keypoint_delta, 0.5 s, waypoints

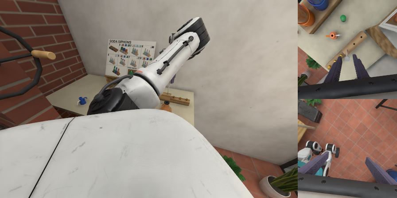R 257 234 -395, 0 100 0, 19 0 -98, 128. L 153 346 657, 0 100 0, -57 0 82, 38. Base. Head 79 38. Camera 532, 0 62 78, 100 0 0

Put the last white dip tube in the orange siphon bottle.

R500500500 L500500500518499476483499525 B500500500
